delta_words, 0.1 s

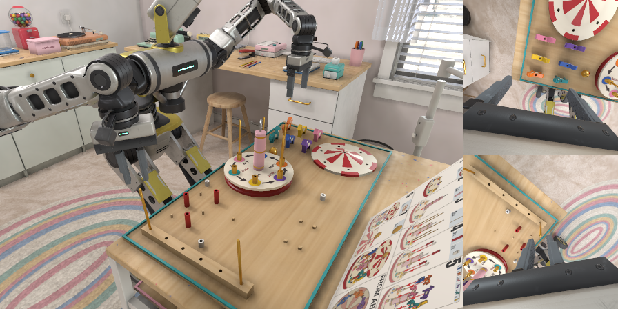R -195 353 530, 6 100 1, -97 6 -25, 24. L 231 342 1063, 0 100 0, -56 0 -83, 110. Base. Camera 527, 0 50 87, 100 0 0

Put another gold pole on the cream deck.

R right 1 down 19 L right 0 B500500500
